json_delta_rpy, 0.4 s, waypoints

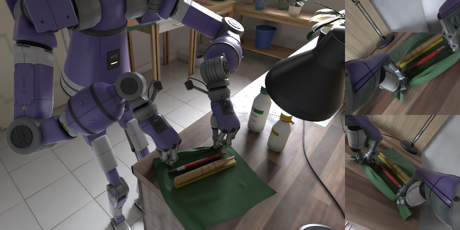R 408 -92 200, 0 6 -100, 100 -4 0, 0, tips 15 38 126, 23 49 125, 6 50 126, -10 44 55. L 469 57 189, -1 -8 -100, -92 40 -2, 0, tips 15 -38 125, 24 -50 126, 6 -49 125, -10 -43 56. Base. Camera 730 -407 675, -56 58 -59, 71 70 0

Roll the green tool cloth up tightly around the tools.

{"right": {"position": {"x": 0.2, "y": 0.0, "z": -0.1}, "thumb": {"thumb_x": 1.6, "thumb_y": 15.8, "thumb_z": -4.9}, "index": {"index_x": -1.9, "index_y": -6.2, "index_z": -1.8}, "middle": {"middle_x": 0.1, "middle_y": -5.7, "middle_z": -3.0}, "ring": {"ring_x": 0.0, "ring_y": 0.1, "ring_z": 0.0}}, "left": {"position": {"x": -2.1, "y": 1.9, "z": 3.7}, "rotation": {"roll": 0.3, "pitch": 0.4, "yaw": 0.4}, "thumb": {"thumb_x": 1.0, "thumb_y": -15.7, "thumb_z": -5.5}, "index": {"index_x": -2.4, "index_y": 7.4, "index_z": -2.8}, "middle": {"middle_x": -0.8, "middle_y": 5.8, "middle_z": -3.4}, "ring": {"ring_x": 0.0, "ring_y": -0.1, "ring_z": -0.1}}, "base": {"forward": 0.0, "left": -0.1, "turn_left": 0.0}}
